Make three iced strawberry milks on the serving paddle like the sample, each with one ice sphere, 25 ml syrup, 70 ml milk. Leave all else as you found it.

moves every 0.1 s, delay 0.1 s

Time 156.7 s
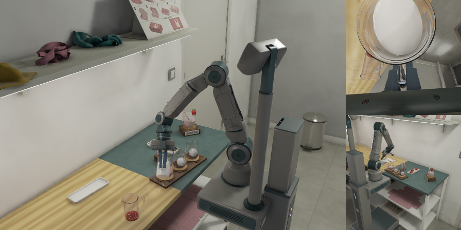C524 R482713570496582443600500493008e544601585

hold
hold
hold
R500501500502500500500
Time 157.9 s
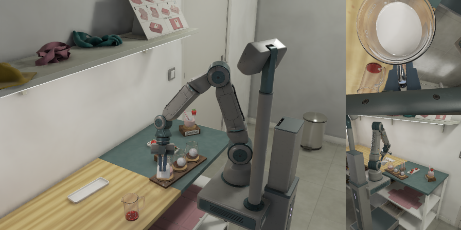C524 R482718569497593464600500493008e546600581

R500501501504500499500
R500500501502500500500
hold
hold
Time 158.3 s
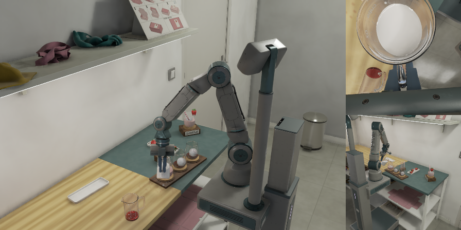C524 R482719569498595469600500493008e546600579

hold
hold
hold
R502494502
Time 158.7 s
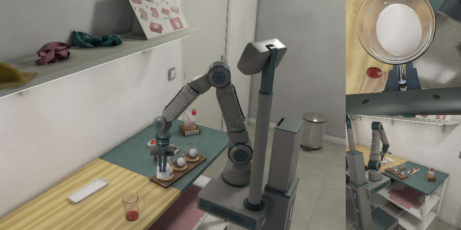C524 R482719569498595469600500493008e546600579

R505487504
R510477507501498500500
R514470510501496500500
R519463515500494500500
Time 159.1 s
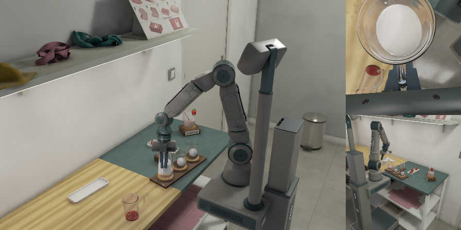C524 R485712571498595469600500495008e551599579

R524460519500492500500
R529468522500492500500
R531482524500493499500
R534501527500492499500
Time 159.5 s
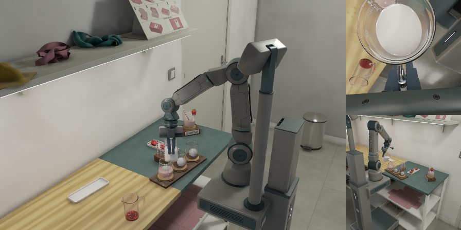C524 R494698579501595469600501505008e566596578

R534517528501491500500
R529532523501492500500
R520541516501493499500
R510540508500496499500
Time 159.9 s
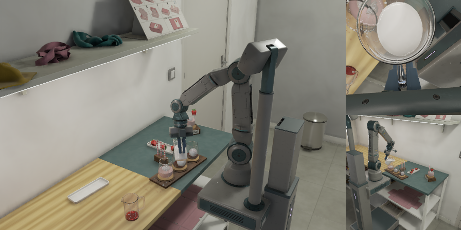C524 R507707590505595469599501516008e569596578

R505532504499498500500
R502514501494500500500
R500499500490500499500
R499492501488500498500
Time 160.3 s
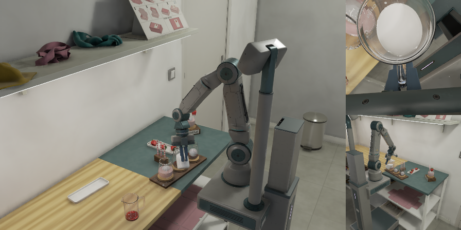C524 R509718591506593464598501519008e558598583

R500491501488500498500
R500493501491500498500
R500494501493500499500
R500495501494500499500
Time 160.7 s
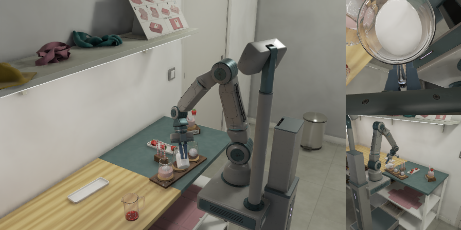C524 R509715591510586450598500519008e553599586

R500495502494500499500
R500495502494500499500
R500495502495500499500
R500495502495500499500
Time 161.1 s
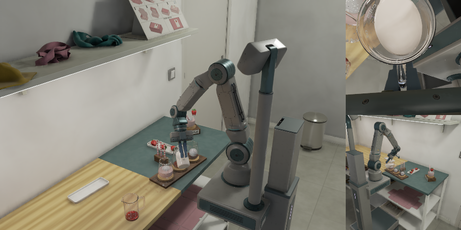C524 R509713592511581443598500519008e550600589

R500495501494500499500
R500495501494500499500
R500495502495500499500
R500496502496500499500e492503502
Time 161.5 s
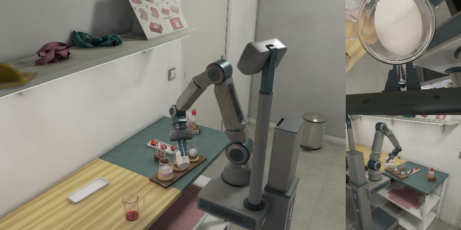C524 R508711593512576436598500519008e548601591

R500496502496500499500
R500496501496500499500
R500496502496500500500
R500496502496500500500
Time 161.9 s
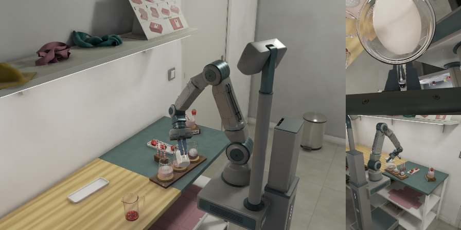C524 R508710593513572432598500519008e545602592

R500496502496500499500
R500497501497500499500
R500497501497500500500
R500497501498500500500
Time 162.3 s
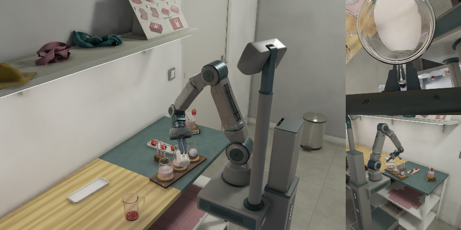C524 R508709594514568428598500519008e543603594

R500498501498500500500
hold
hold
hold
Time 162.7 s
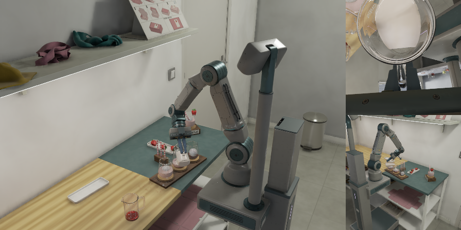C524 R508708594514566426598501519008e543603595

hold
hold
hold
hold
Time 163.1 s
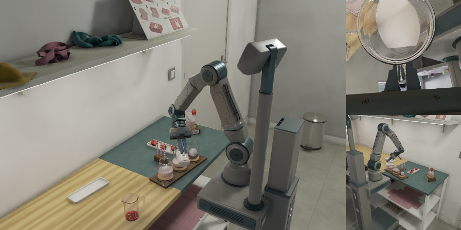C524 R508708594514566427598501519008e543603595

R500500500501500500500
R500501500502500500500
R501503498504500501500
R501506497508500501500
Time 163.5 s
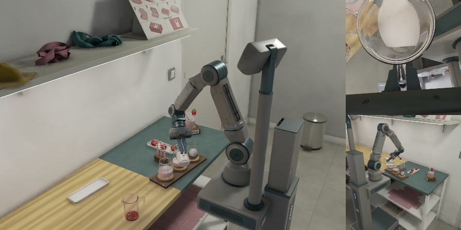C524 R508709594514568428598500519008e543603594

R501508496512500502500
R500510496515500503500
R500512496517500503500
R501512497518500503500
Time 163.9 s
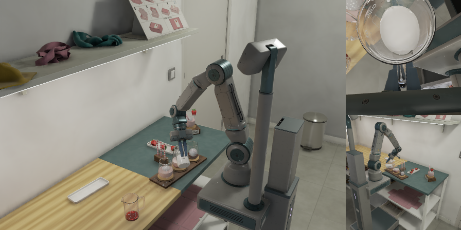C524 R509713592511580441598500519008e548601590

R501512497518500503500
R500510498516500503500
R500507500514500502500
R500504501510501501500
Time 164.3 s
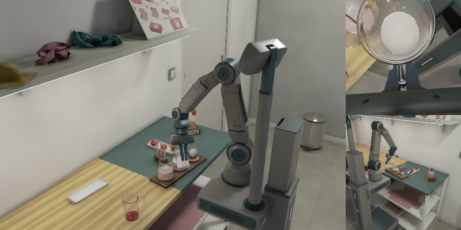C524 R509717591507592462598501519008e556598584

R500503500507500501500
hold
hold
hold
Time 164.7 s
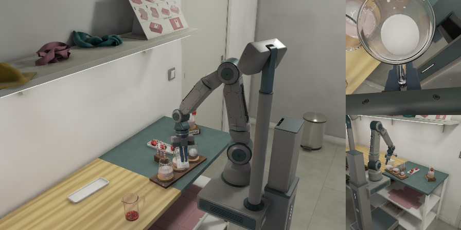C524 R509719591506595470598500519008e559597582

hold
hold
R500499501
R501495502
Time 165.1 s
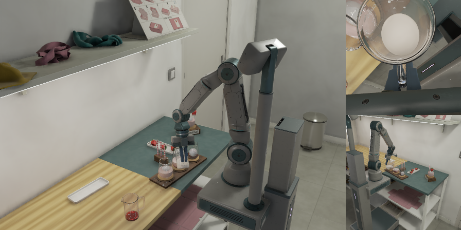C524 R509719591506595469598500519008e559597582

R503489504501501500500
R504480506501503500500
R505472509500505500500
R507464513500507500500
